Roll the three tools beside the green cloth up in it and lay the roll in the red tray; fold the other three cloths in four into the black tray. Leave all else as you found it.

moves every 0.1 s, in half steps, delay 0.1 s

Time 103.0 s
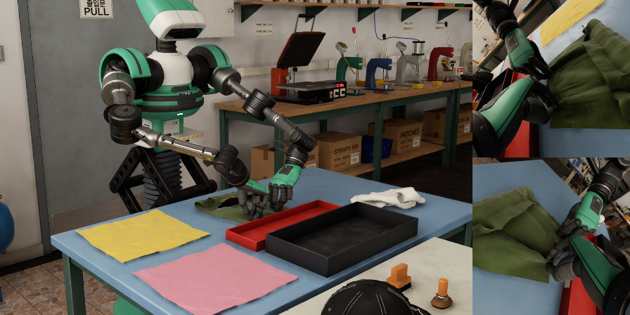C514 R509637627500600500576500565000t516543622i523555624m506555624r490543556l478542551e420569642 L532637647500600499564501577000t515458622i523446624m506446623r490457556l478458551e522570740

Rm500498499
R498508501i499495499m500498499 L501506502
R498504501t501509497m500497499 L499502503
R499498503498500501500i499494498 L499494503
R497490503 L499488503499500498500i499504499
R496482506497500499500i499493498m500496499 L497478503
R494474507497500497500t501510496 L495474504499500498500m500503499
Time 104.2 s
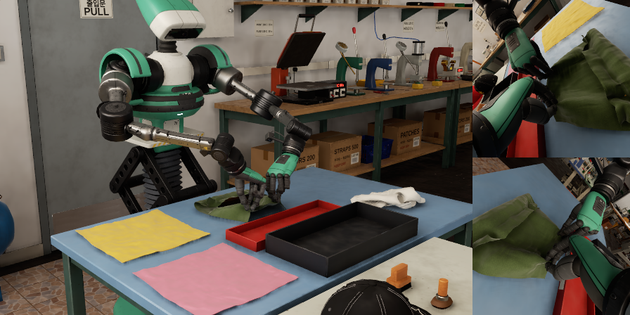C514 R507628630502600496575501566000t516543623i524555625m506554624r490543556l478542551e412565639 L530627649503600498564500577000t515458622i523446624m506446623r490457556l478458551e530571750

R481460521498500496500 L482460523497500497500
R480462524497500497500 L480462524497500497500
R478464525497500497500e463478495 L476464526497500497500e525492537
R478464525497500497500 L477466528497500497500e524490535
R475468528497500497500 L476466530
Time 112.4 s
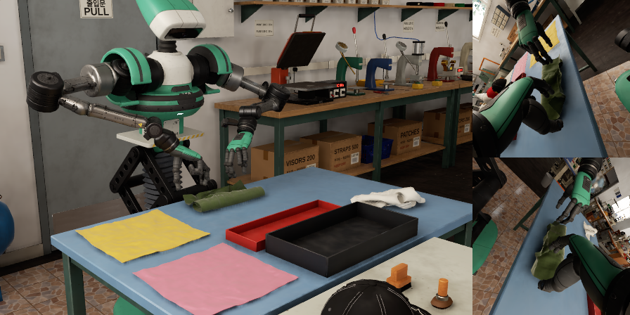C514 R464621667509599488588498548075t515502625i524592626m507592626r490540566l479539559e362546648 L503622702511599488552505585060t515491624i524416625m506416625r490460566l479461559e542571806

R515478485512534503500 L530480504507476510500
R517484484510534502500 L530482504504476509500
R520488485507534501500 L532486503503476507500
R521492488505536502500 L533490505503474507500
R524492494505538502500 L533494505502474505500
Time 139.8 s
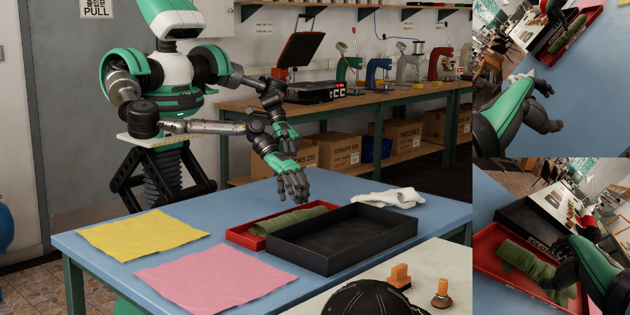C514 R538616615510599488565485426064t515507625i521587626m504586625r487587622l472589609e432565644 L540615709500600499457501590060t515491624i524416625m506416625r490460566l479461559e541566817

R452452491511498510500
R438458484511500510500
R432466480510500509500
R423476475508500508500
R417482471505500507500
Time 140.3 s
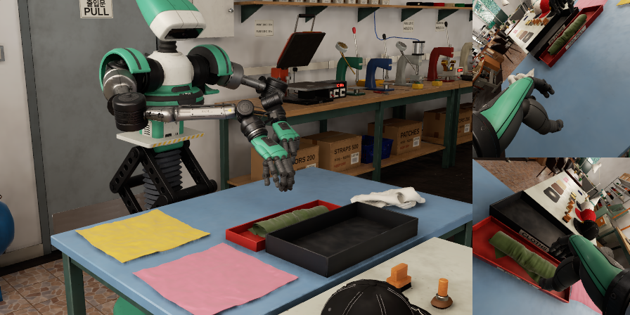C514 R524606612502600497566497425064t515507625i521587626m504586625r487587622l472589609e419559638 L540615709500600499457501590060t515491624i524416625m506416625r490460566l479461559e541566817

R425490474
R443494479503500501500
R469498490
R489500496
hold
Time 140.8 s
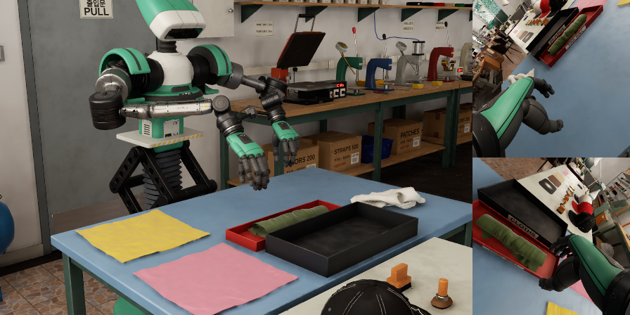C514 R509604607500600500566499425064t515507625i521587626m504586625r487587622l472589609e408558636 L540615709500600499457501590060t515491624i524416625m506416625r490460566l479461559e541566817

hold
R514500502i500499500
R530502509t501504500m500499500
R552506514t500501500m501500500
R566512517e566502510
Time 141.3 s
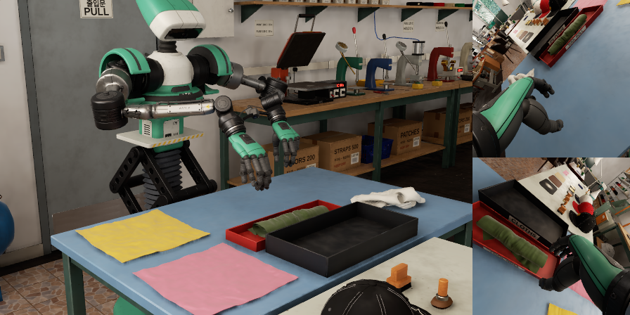C514 R513604608500600500566500425062t515509625i521586626m504585625r487587622l472589609e414559637 L540615709500600499457501590060t515491624i524416625m506416625r490460566l479461559e541566817

R573520518501500502500m500501500e573502516
R572526519t500499500
R565532517
R558536514
R550542513
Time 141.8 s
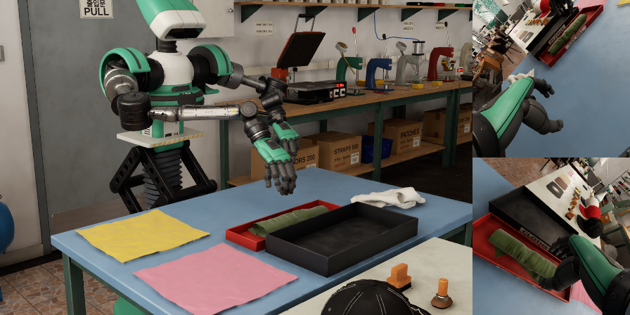C514 R531611612499600500566501425062t515508625i521586626m504586625r487587622l472589609e432560643 L540615709500600499457501590060t515491624i524416625m506416625r490460566l479461559e541566817

R544546511
R536552508
R529556507
R519550505
R512538503
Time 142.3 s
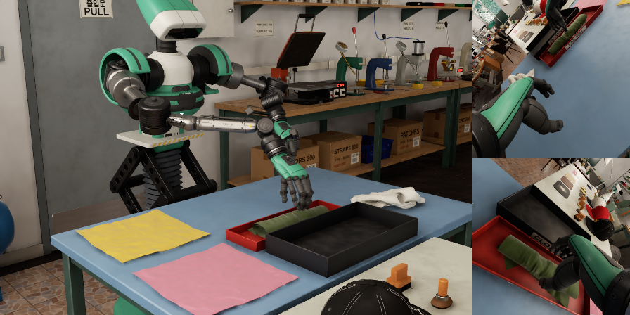C514 R541624615499600500566501425062t515508625i521586626m504586625r487587622l472589609e442565650 L540615709500600499457501590060t515491624i524416625m506416625r490460566l479461559e541566817

R504518500
hold
hold
hold
R500502500
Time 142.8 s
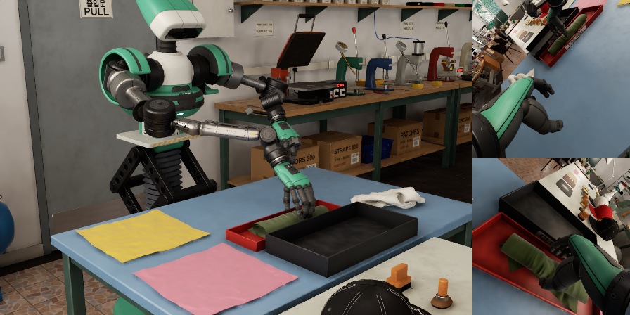C514 R542628615499600500566500425062t515508625i521586626m504586625r487587622l472589609e443566651 L540615709500600499457501590060t515491624i524416625m506416625r490460566l479461559e541566817

R500506500
R500510500
R500510500
R501510502
R501510502
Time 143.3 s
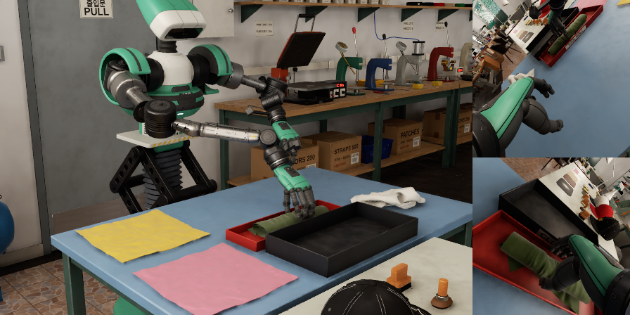C514 R542630615499600500566500425062t515508625i521586626m504586625r487587622l472589609e444567652 L540615709500600499457501590060t515491624i524416625m506416625r490460566l479461559e541566817

R498510501
R498510501
R500510500
R500510500501500497500
R500500500500500500500
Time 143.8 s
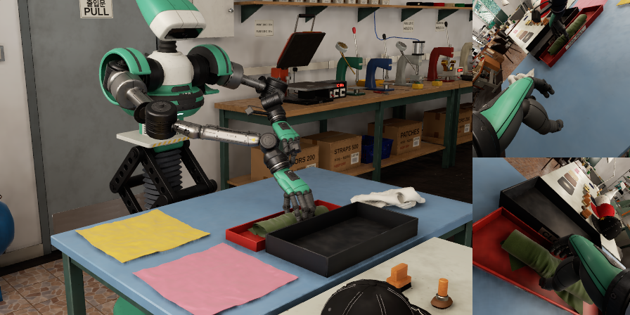C514 R542632615500600500566500425062t515508625i521586626m504585625r487587622l472589609e444568652 L540615709500600499457501590060t515491624i524416625m506416625r490460566l479461559e541566817

hold
hold
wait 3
Rm500499500r500499500l500499500
R500500500501500497500t500501500i500501500r500497500l500497500
R498500501t500506500i500498500m500498500
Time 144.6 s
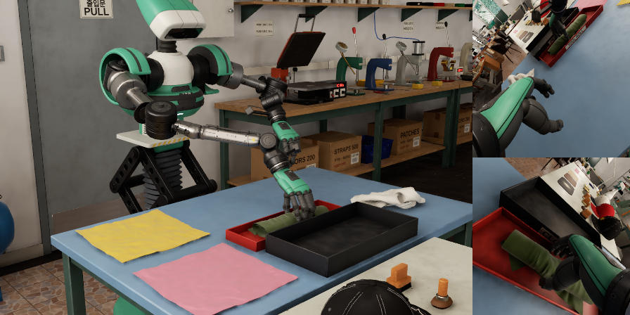C514 R542632615500600500566500425062t515508625i521586626m504585625r487586622l472587609e444568652 L540615709500600499457501590060t515491624i524416625m506416625r490460566l479461559e541566817

R496500502498500496500t501512499i500495499m500497499
Rt501518498i500491499m500495499
R499502503t500497500i500499500m500499500
R498502501499502498500t499494501i500499501m500499501r500497500l500497500
R499502503497502497500t499492501
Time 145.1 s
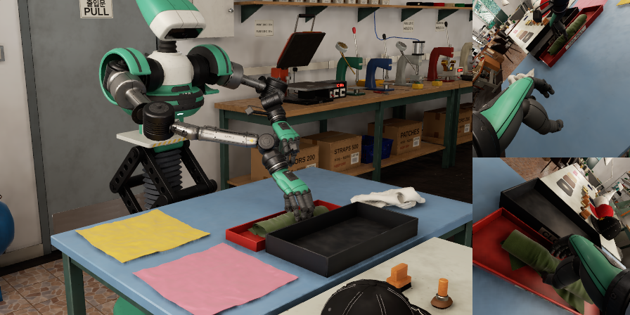C514 R542632615502600499566498425051t515515624i521581626m504582625r487583622l472585609e442569651 L540615709500600499457501590060t515491624i524416625m506416625r490460566l479461559e541566817

R498502501i500499500
hold
R498500501499500498500
R497500503498500496500
hold
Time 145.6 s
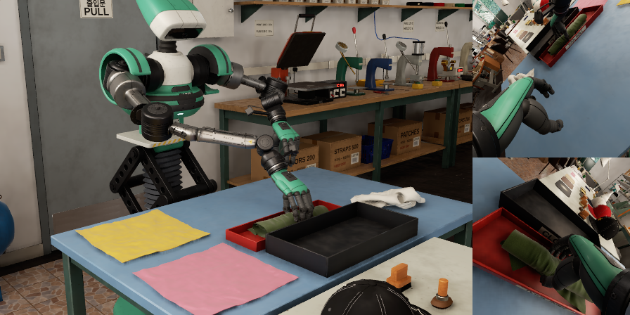C514 R542633616504600497566495425052t515514625i521581626m504581626r487581622l472583609e441570651 L540615709500600499457501590060t515491624i524416625m506416625r490460566l479461559e541566817

R498502501497500499500
R498502501497500499500
R498502501497500499500
R498502501497500499500m500499500
hold
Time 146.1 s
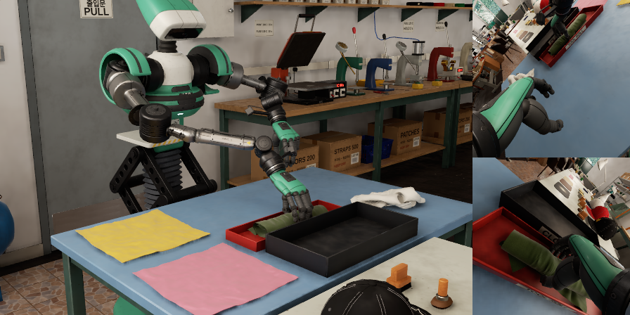C514 R541633616505600495566493425052t515514625i521580626m504581626r487581622l472583609e440570650 L540615709500600499457501590060t515491624i524416625m506416625r490460566l479461559e541566817

R498504501498500496500t500501500i500499500r500499500l500499500
R500504500t500505500i500498500m500498500r500494500l500494500
R500506500497500499500t501511498i500494499m500497499
R501504502497500499500t501517497i500491499m500495499r500495500
R499508503t501513498m500495499r500495500l500497500
